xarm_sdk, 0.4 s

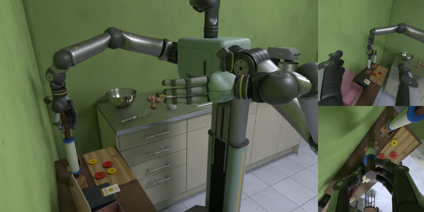R 691 -212 315, 0 0 -100, -77 -64 0, 21, tips 0 -20 145, 23 18 146, 0 19 147, -23 17 146. L 432 286 569, 46 -88 -7, -89 -46 0, 126, tips 0 76 145, 23 -74 147, 0 -74 147, -23 -74 147. Base. Camera 788 753 728, -48 -80 -35, -85 53 -4
right.set_servo_cartesian([691.3, -211.8, 315.2, -179.8, 0.1, -50.1])
right.set_gripper_position(144)
right.move_thumb(0.0, -20.0, 145.3)
right.move_index(23.0, 17.5, 146.4)
right.move_middle(0.0, 19.1, 147.4)
right.move_ring(-23.0, 17.2, 146.4)
left.set_servo_cartesian([432.5, 285.8, 569.3, 177.4, -86.0, -59.7])
left.set_gripper_position(850)
left.move_thumb(0.0, 75.8, 144.9)
left.move_index(23.0, -74.1, 146.5)
left.move_middle(0.0, -74.1, 146.5)
left.move_ring(-23.0, -74.1, 146.5)
base.move(0.0, 0.0, 0.0)

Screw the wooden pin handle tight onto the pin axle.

right.set_servo_cartesian([691.7, -212.5, 315.5, -179.8, 0.1, -95.9])
right.set_gripper_position(28)
right.move_thumb(0.0, -2.8, 137.6)
right.move_index(23.0, 8.8, 143.9)
right.move_middle(0.0, 5.9, 143.2)
right.move_ring(-23.0, 9.2, 143.7)
left.set_servo_cartesian([432.6, 285.2, 569.4, 178.8, -86.0, -61.1])
